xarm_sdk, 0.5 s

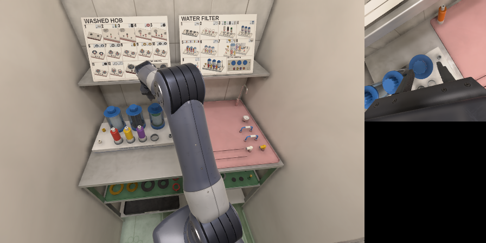R 674 -39 257, 35 -22 -91, -54 -84 0, 60. Base. Camera 15 119 738, 64 -30 -70, -43 -90 0
arm.set_servo_cartesian([674.2, -39.4, 257.4, 180.0, -24.5, -32.8])
arm.set_gripper_position(463)
base.move(0.0, 0.0, 0.0)

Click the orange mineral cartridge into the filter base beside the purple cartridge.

arm.set_servo_cartesian([687.4, -153.6, 217.6, 180.0, -36.2, -25.8])
base.move(-0.1, -0.2, 0.0)
